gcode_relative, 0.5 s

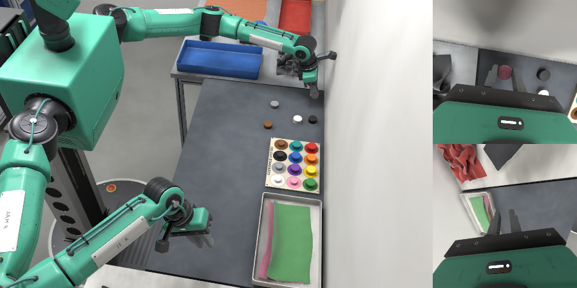R 512 -338 152, 42 0 -91, -91 -1 -42, 20. L 788 422 48, 34 0 -94, 0 -100 0, 32. Base. Camera 637 -817 1092, -13 65 -75, 98 19 0

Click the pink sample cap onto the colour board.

T2 G91 G1 X-7.6 Y-62.5 Z16.6 A0.0 B0.0 C0.0 S24.9
